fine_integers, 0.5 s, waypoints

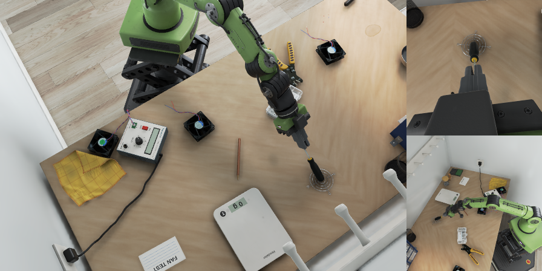R 574 -410 122, 55 -41 -73, -59 -81 0, 3. Camera 388 -874 1148, -11 39 -92, 98 20 -3
57408,-41007,12216,25897,-8437,10265,318

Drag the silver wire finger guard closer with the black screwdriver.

57029,-40688,11274,25898,-8433,10258,0
